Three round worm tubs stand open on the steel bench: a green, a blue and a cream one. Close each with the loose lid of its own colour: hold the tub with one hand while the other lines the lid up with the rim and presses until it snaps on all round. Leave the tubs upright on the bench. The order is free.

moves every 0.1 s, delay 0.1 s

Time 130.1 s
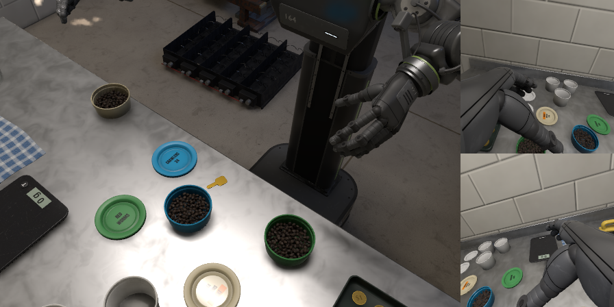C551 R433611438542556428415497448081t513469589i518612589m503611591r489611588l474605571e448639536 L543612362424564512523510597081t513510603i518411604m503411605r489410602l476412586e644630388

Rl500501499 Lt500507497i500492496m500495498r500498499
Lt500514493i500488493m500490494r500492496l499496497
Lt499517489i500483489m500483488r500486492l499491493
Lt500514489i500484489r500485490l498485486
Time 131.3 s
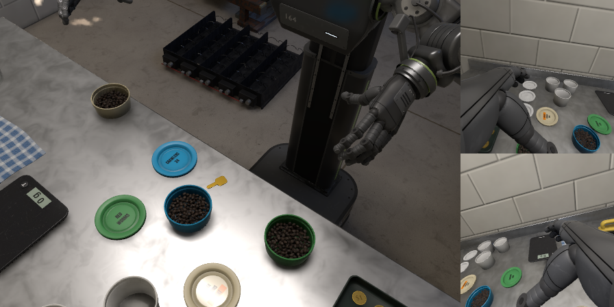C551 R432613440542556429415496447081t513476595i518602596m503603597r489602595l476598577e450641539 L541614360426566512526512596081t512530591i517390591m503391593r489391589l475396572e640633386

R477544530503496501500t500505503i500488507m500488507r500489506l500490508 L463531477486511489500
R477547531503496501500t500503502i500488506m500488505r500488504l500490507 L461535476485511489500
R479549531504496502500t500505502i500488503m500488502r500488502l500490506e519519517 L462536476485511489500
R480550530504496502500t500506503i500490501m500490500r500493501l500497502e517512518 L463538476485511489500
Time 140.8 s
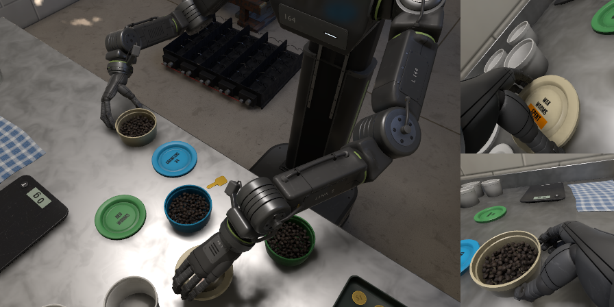C551 R434684434550567444425500434069t513498604i517580605m503580605r489581602l476581589e471672534 L486675335488599497584512552081t514517599i517402599m504401599r489405599l477409583e577641380

L478480556492501515500
L477484557492501515500
L475488558493501514500
L475491558494502512500t498493503i500506503r501504501
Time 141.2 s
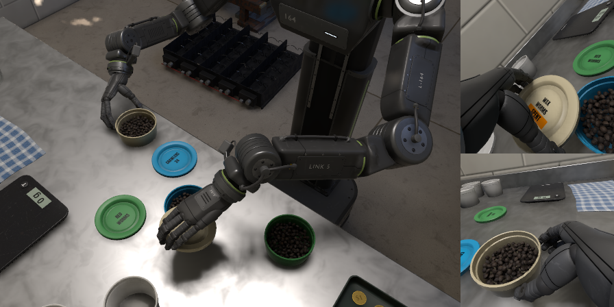C551 R434684433550567444425500434069t513498604i517580605m503580605r489581602l476581589e471672534 L478670352473596488582529550081t514517599i517402599m504401599r489405599l477409583e582648382

L475493558496502509500
L475495557
L474497558499502502500t500490504r501502501l500501501
L473499558501502499500t500489504
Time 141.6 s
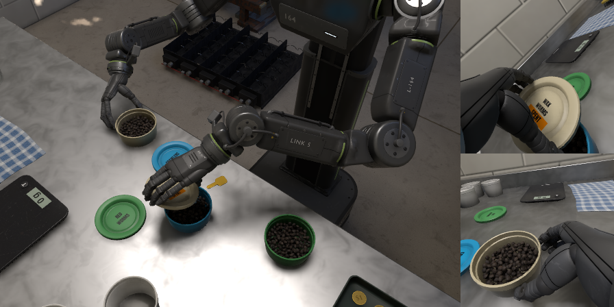C551 R434684434550567444425500434069t513498604i517580605m503580605r489581602l476581589e471672534 L467668375465593485580537547081t512519599i518403599m504402600r490406599l477410584e576655388

L473501557503502496500e464501517
L473502556504502493500i499505502r500504501
L473503556506502490500t501490503r500504502e458485516
L473505556507503487500e455472513
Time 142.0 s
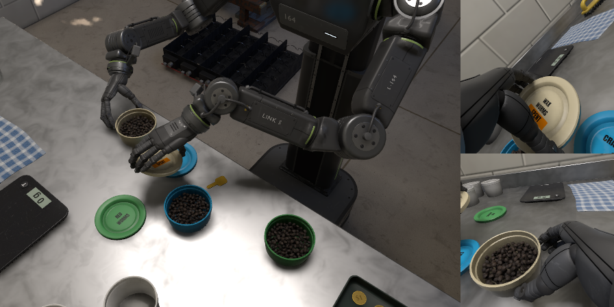C551 R434684434550567444425500434069t513498604i517580605m503580605r489581602l476581589e471672534 L457669396474596492584527547081t513518599i517402599m504401599r489406600l477410584e562654394

L473506555507503486500e454463513
L473509554508502485500r501505502e453458517
L475510550507502486500e456459522
L478510544506502488500e461464525
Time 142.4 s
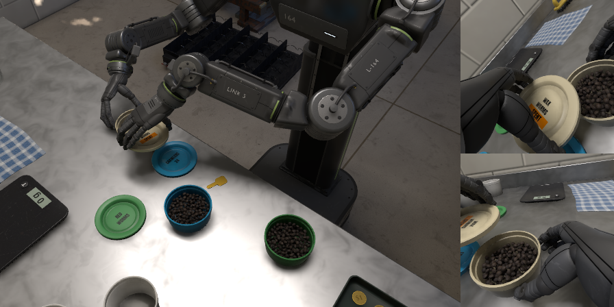C551 R434684434550567444425500434069t513498604i517580605m503580605r489581602l476581589e471672534 L449673413490599500588509546081t514517599i517402599m504401599r489406600l477410584e546640400

L483508534504501492500t498491503i499506503m500502501r501506502e471473523
L488506525e480481518
L494504515e488488511
hold
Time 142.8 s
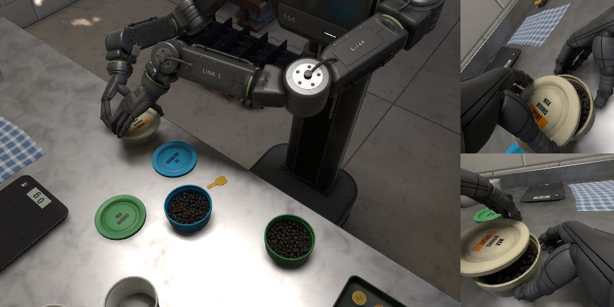C551 R434684434550567444425500434069t513498604i517580605m503580605r489581602l476581589e471672534 L443676423497600503589501545081t514518599i517402600m504401600r489406601l477410584e538632406

L501500502
hold
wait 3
L503498501t498490503i500506502
hold
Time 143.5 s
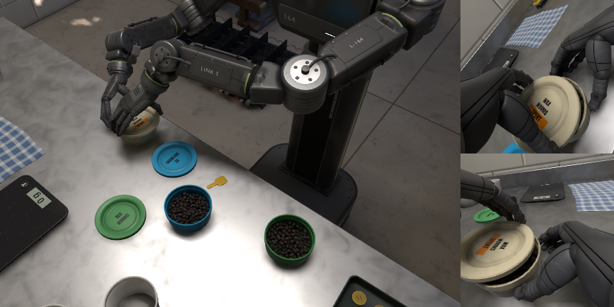C551 R434684434550567444425500434069t513498604i517580605m503580605r489581602l476581589e471672534 L443676424497600503589501545081t513518599i517402600m504402600r489406601l477410584e538632407

hold
hold
L499501502502500503500
L497502505503500506500e501501499
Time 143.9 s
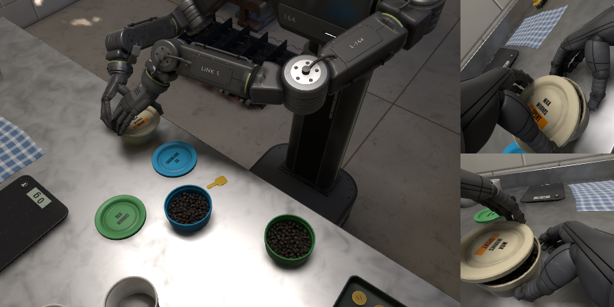C551 R434684434550567444425500434069t513498604i517580605m503580605r489581602l476581589e471672534 L443676424497600503589501545081t513518599i517402599m504401600r489406601l477410584e538632406

L496503505e501499500
L498503504501500503500e498496501
L499504503e499497502
L500504501
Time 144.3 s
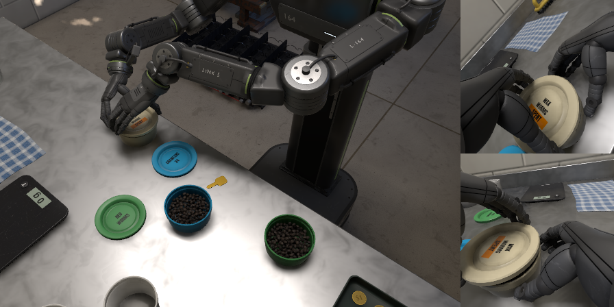C551 R434684434550567444425500434069t513498604i517580605m503580605r489581602l476581589e471672534 L442677426492599506589505545081t513518599i517402599m504401600r489406601l477410584e538631406

L501504500
L502504500
L502504501
L502503501
